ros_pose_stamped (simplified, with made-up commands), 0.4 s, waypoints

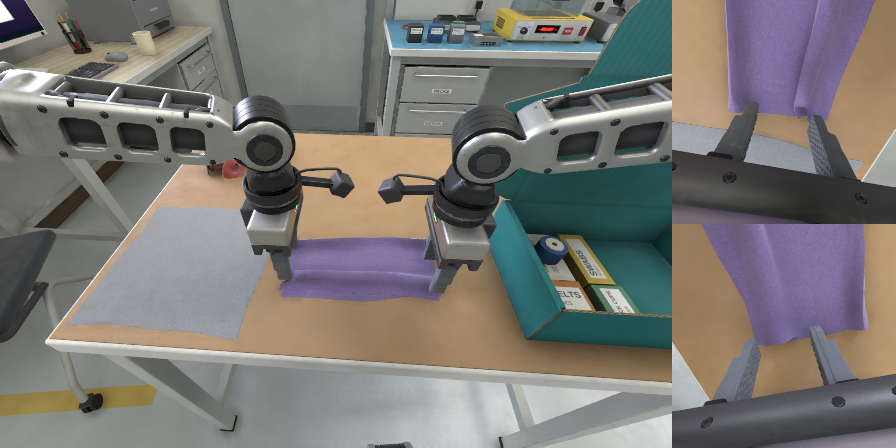R 365 -166 35, -1 0 -100, 99 -12 -1, 50. L 399 57 36, 0 0 -100, -99 12 0, 50. Base. Head -3 46. Camera 120 -4 392, 70 -3 -72, -5 -100 0
right_pose: {position: {x: 0.3651, y: -0.1658, z: 0.0346}, orientation: {x: -0.748, y: -0.664, z: 0.004, w: 0.002}}
right_gripper: {position: 0.0505}
left_pose: {position: {x: 0.3986, y: 0.0572, z: 0.0356}, orientation: {x: 0.664, y: -0.747, z: 0.003, w: 0.000}}
left_gripper: {position: 0.0502}
base: {forward: 0.0000, left: 0.0000, turn_left: 0.000}
head: {pan: -0.050, tilt: 0.801}

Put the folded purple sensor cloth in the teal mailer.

right_pose: {position: {x: 0.3663, y: -0.1742, z: 0.0816}, orientation: {x: -0.759, y: -0.651, z: 0.004, w: 0.003}}
left_pose: {position: {x: 0.3981, y: 0.0944, z: 0.0924}, orientation: {x: 0.665, y: -0.747, z: 0.002, w: 0.000}}
base: {forward: -0.0001, left: 0.0000, turn_left: 0.000}
